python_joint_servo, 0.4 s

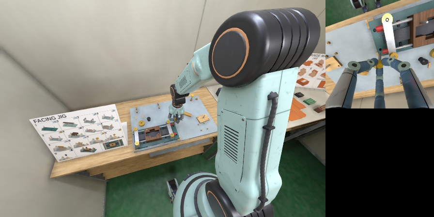R joints -3 20 121 -1 31 -41, 400 22 127, 1 0 -100, 71 70 1, 10, tips 0 -13 146, 11 6 146, -11 6 146. Torso joints 290. Base. Camera 44 192 734, 59 -15 -79, -24 -97 0
arm.servo_j([-0.054, 0.355, 2.115, -0.019, 0.540, -0.708])
arm.gripper.move(0.010)
arm.move_thumb(0.000, -0.013, 0.146)
arm.move_index(0.011, 0.006, 0.146)
arm.move_middle(-0.011, 0.006, 0.146)
torso.move(0.290)
base.move(0.000, 0.000, 0.000)

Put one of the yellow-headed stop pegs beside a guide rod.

arm.servo_j([-0.056, 0.405, 2.126, -0.013, 0.481, -0.712])
arm.gripper.move(0.000)
arm.move_thumb(0.000, 0.005, 0.135)
arm.move_index(-0.011, -0.008, 0.130)
arm.move_middle(0.011, -0.007, 0.131)
